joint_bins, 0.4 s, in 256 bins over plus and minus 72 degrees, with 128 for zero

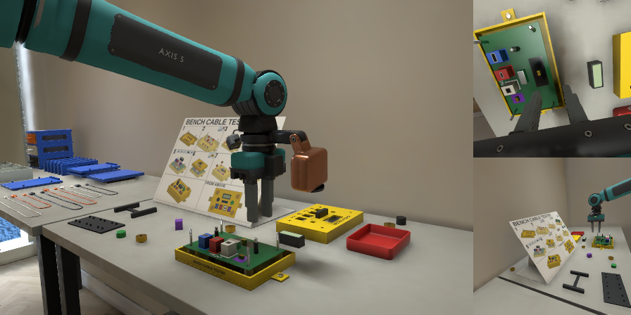R joints 1 -5 111 0 75 79, 591 -7 88, 0 1 -100, 98 17 0, 34. Camera 160 -493 281, 61 78 -13, 79 -62 -3

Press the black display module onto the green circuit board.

127 140 120 127 124 129 78
